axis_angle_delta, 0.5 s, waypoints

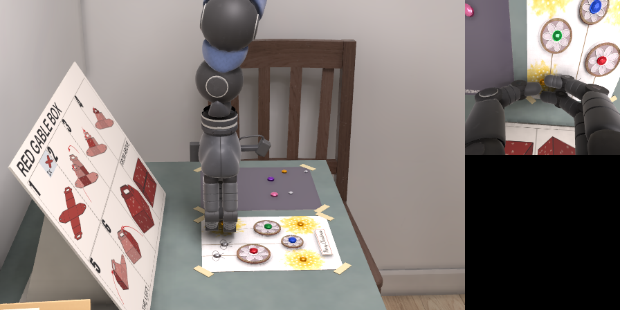R 637 -565 808, -1 0 -100, 65 76 -1, 1, tips 0 -14 159, 15 12 161, -15 7 159. Base. Camera 1353 212 1426, -63 -66 -42, -73 69 1

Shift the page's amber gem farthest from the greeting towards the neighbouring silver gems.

position: 0.1 0.0 -0.4; rotation: 0.28 -0.96 -0.01 0.2; gripper: 0.0; thumb: 0.0 0.2 -0.1; index: 0.0 -0.5 -0.3; middle: 0.0 0.2 0.1
base: 0.0 0.0 0.0
